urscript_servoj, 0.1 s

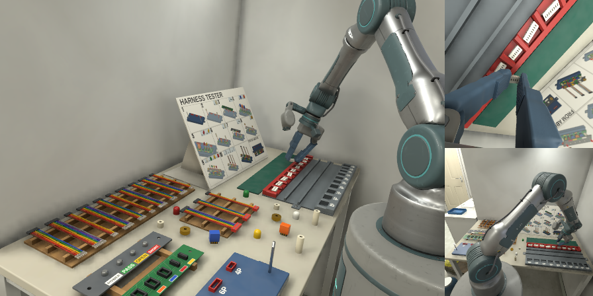R joints 57 43 96 29 42 -11, 420 -460 52, 30 13 -95, 88 36 33, 16. Torso joints 129. Base. Camera 165 756 466, 38 -87 -31, -90 -42 8
servoj([1.0012, 0.7511, 1.6716, 0.5046, 0.7296, -0.1993])
rq_move(209)
set_torso([0.129])
set_base([0.000, 0.000, 0.0000])

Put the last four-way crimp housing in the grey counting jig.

servoj([1.0237, 0.7338, 1.7074, 0.5291, 0.5730, 0.1651])
rq_move(225)
set_base([0.000, 0.000, -0.0002])
